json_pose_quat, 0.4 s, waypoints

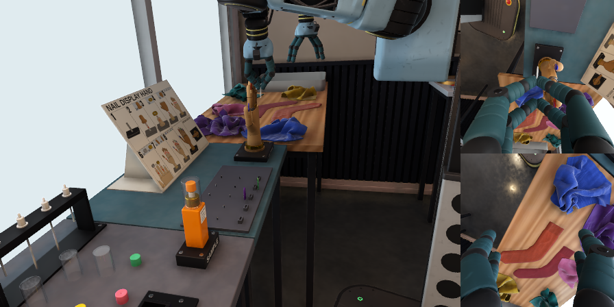R 462 -402 1118, 0 0 -100, 67 74 0, 112, tips 19 -66 131, 19 66 131, -19 66 131, -19 -66 131. L 437 60 1099, 9 -24 -97, 92 38 -1, 0, tips 18 5 130, 19 -7 131, -19 -5 129, -19 5 130. Base. Camera -27 976 1275, 51 -78 -36, -85 -52 -7
{"right": {"position": [0.462, -0.402, 1.118], "rotation": [0.000, -0.361, -0.933, -0.001], "gripper": 0.112, "thumb": [0.019, -0.066, 0.131], "index": [0.019, 0.066, 0.131], "middle": [-0.019, 0.066, 0.131], "ring": [-0.019, -0.066, 0.131]}, "left": {"position": [0.437, 0.060, 1.099], "rotation": [0.101, 0.550, 0.825, -0.075], "gripper": 0.000, "thumb": [0.018, 0.005, 0.130], "index": [0.019, -0.007, 0.131], "middle": [-0.019, -0.005, 0.129], "ring": [-0.019, 0.005, 0.130]}, "base": [0.000, 0.000, 0.000]}

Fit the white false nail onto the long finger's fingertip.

{"right": {"position": [0.462, -0.402, 1.117]}, "left": {"position": [0.488, -0.004, 1.134], "rotation": [0.106, 0.551, 0.824, -0.075], "thumb": [0.018, -0.015, 0.119], "index": [0.019, 0.023, 0.111], "middle": [-0.019, 0.021, 0.112], "ring": [-0.019, -0.022, 0.112]}}
